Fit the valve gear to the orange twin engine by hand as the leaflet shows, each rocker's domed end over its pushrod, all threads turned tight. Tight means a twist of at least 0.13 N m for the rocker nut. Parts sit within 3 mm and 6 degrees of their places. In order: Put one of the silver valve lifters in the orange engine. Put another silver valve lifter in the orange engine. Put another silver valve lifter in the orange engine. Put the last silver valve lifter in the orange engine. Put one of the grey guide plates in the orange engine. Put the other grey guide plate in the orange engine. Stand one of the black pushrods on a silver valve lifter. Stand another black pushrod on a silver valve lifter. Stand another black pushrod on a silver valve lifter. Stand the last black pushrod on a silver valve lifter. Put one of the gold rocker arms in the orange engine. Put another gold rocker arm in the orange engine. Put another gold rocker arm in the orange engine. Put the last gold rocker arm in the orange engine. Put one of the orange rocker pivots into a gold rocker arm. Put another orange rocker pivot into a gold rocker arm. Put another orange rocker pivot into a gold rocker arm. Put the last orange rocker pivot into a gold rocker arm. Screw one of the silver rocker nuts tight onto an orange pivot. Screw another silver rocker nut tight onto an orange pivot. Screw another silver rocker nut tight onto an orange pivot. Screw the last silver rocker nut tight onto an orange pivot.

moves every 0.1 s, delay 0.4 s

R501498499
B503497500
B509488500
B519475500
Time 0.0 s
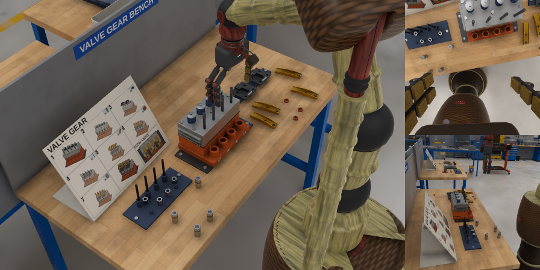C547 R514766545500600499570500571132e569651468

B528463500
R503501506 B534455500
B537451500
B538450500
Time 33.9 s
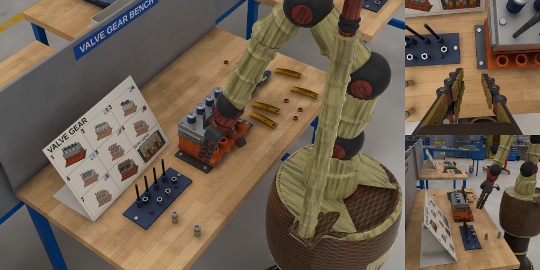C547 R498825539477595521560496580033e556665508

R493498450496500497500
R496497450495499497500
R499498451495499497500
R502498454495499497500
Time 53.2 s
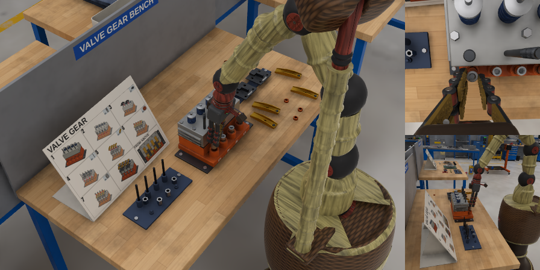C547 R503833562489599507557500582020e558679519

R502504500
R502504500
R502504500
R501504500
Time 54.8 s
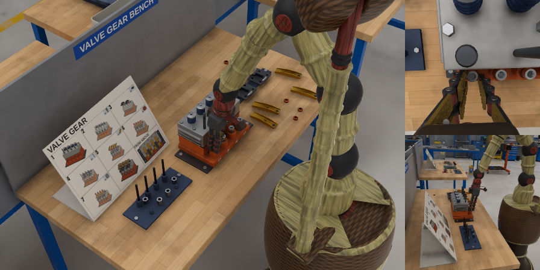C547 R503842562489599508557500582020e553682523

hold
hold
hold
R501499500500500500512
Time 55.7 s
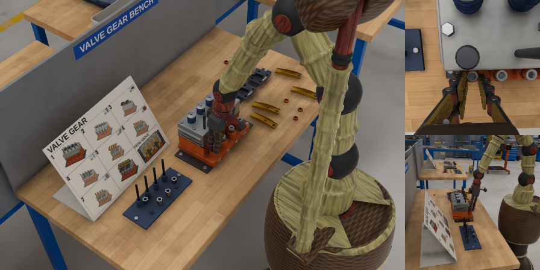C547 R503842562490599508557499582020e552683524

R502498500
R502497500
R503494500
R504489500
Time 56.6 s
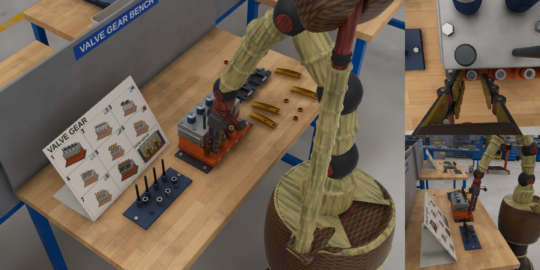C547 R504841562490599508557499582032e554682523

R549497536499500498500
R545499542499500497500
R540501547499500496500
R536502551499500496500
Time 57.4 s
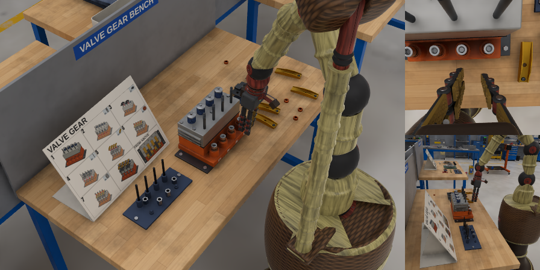C547 R533837583491600505558501582032e568680530

R515506559500500497500
R508507559500500497500
R499507560500500497500
R489508557500500497500
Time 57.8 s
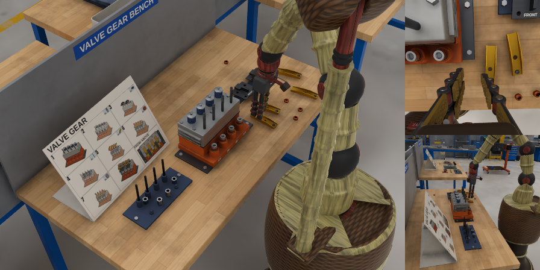C547 R544839605494600502557502582032e570685544

R479507552500500498500
R474506544
R473505533
R478503522
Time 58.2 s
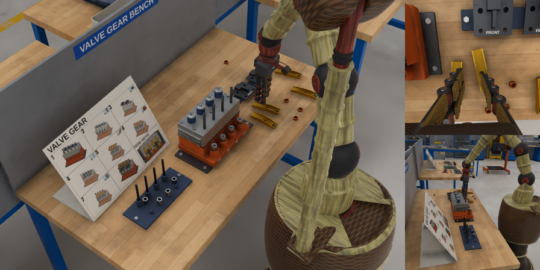C547 R548842629498600500557501582032e569695560

R486501511
R493499505
R497498500
hold
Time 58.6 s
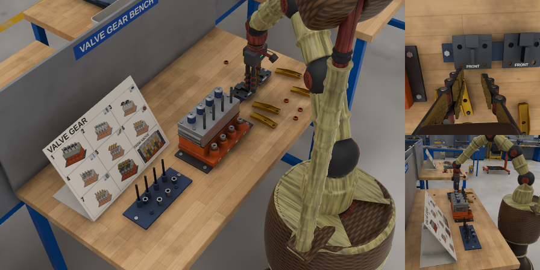C547 R538846647500600499557501582032e563706572

hold
hold
hold
hold
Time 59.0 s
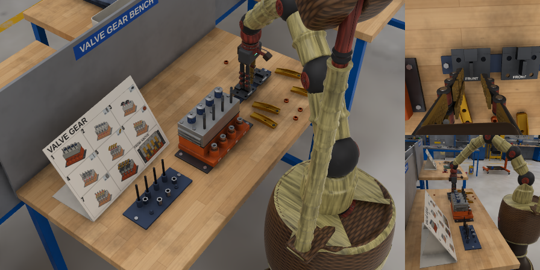C547 R534846651500600500557500582032e561709574

R499498498
hold
hold
R500498498
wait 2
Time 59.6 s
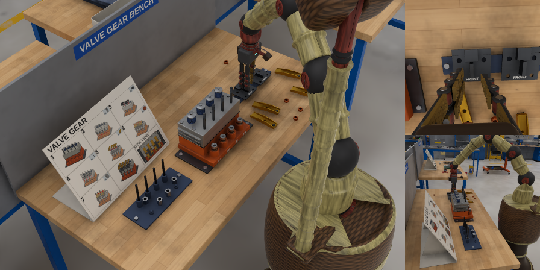C547 R534846651500600500557500582032e561708574

R500503499500501500488
R500508499
R500513499
R499512499
R500511498
R500509498
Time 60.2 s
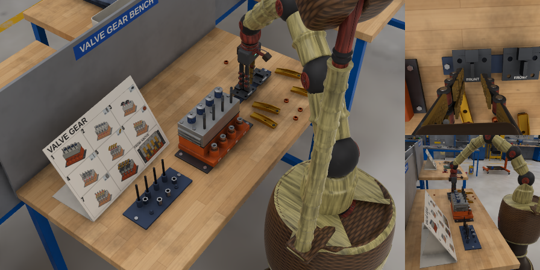C547 R534847650500600500558500582032e560709574

hold
hold
R500498499
hold
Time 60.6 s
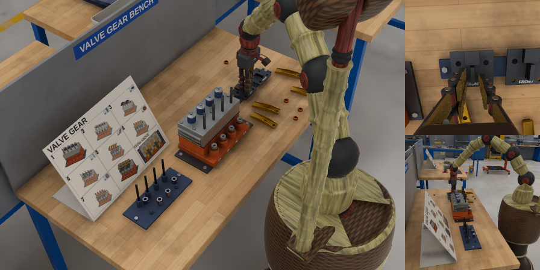C547 R534853650500600500558500581020e560712576

hold
R500498499500500500480
hold
hold
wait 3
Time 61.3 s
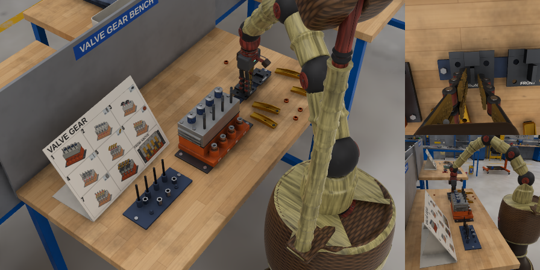C547 R534854650500600500558500581020e559713577

hold
hold
hold
hold
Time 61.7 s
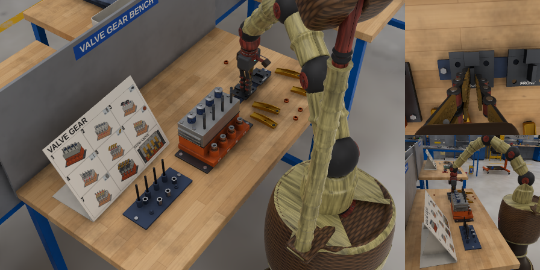C547 R534854650500600500558500581010e559713577

R500497498
R500496498
R502492497
R506485495
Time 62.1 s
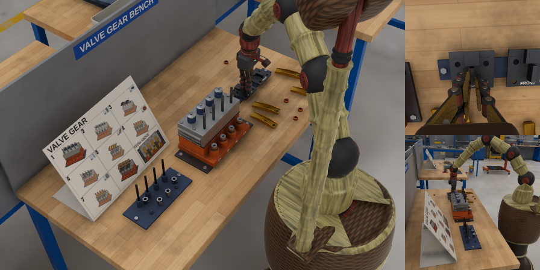C547 R534854650500600500558500581008e559713577

R513477489
R520470481
R524466473
R525462468
R521461463
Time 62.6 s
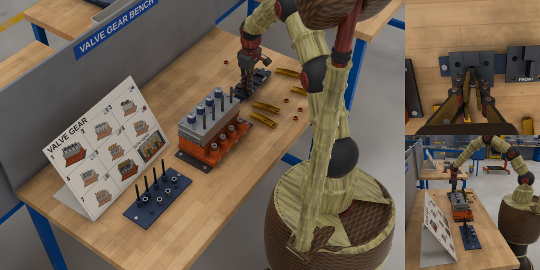C547 R535852650500600500558500581007e560711576

R514460460
R507462457499500499500
R501463455
R495465453
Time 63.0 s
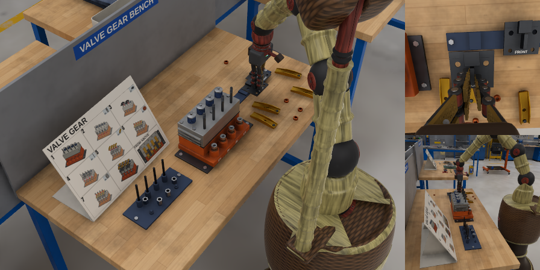C547 R544840641499600501558500581007e567699565

R489466453
R484469452
R480471452
R476474453
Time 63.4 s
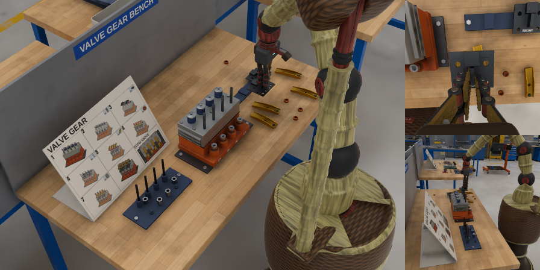C547 R548824622500600501558499581007e571686548

R472475455
R469477456
R465479458
R461482460
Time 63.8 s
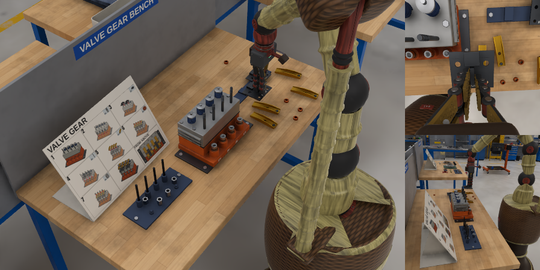C547 R541812603501600501558499581007e573678529

R457486464
R455490469
R454494474
R457497480499500501500
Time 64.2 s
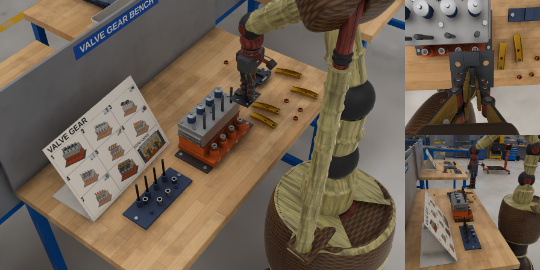C547 R529804586501600501558499581007e575673515

R465499486
R476500492
R487499496
R495499498
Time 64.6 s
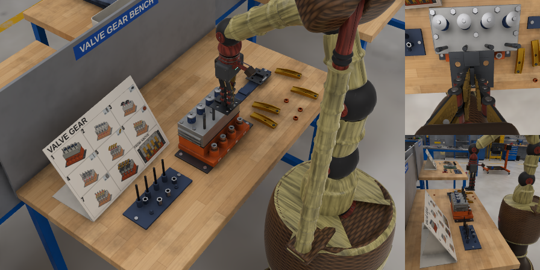C547 R512801574502600501558499581007e573673511

R499497500
hold
hold
hold
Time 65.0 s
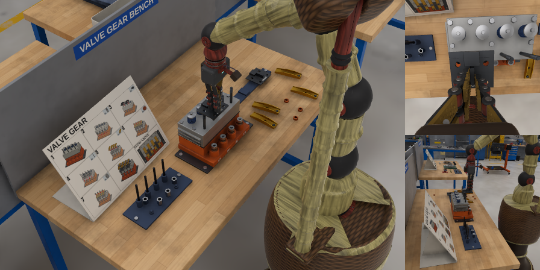C547 R503802570502600500558499581007e568674513

R501498500
hold
R502498500
R503498501
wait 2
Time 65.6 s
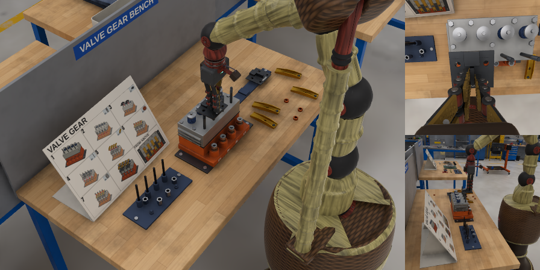C547 R502802570501600500558500581007e568674513

hold
R501498500
R501500500
R501501500
R502502500
R502503500
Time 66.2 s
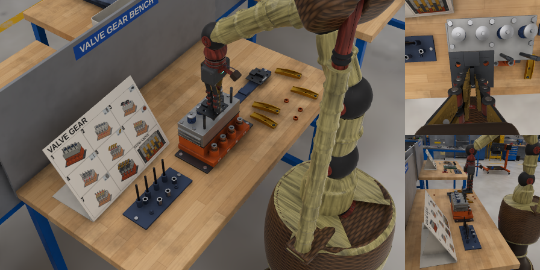C547 R503802571501600500558500581007e568674513

R502503500500499501500
R501503500
R501502500
R501502500
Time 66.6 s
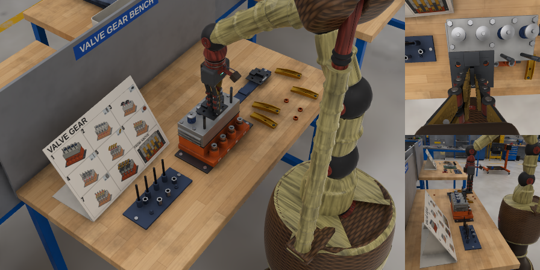C547 R502803571501600500558500581007e567674513

R501502500
R502501500
R502500500
hold
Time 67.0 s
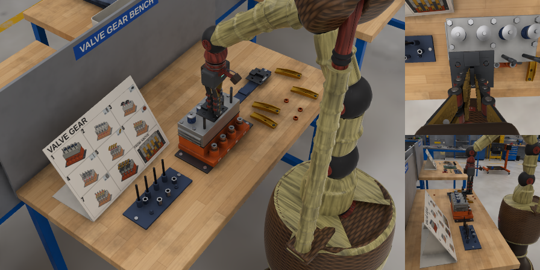C547 R503806571500600500557500582007e567675514

hold
hold
R501503500
R501509500
R501516499
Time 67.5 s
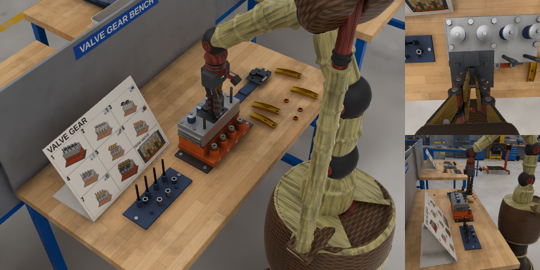C547 R503807571500600500557500582007e566675514

R502518500
R502520500e486504513
R502519500
R502517499
R502515499
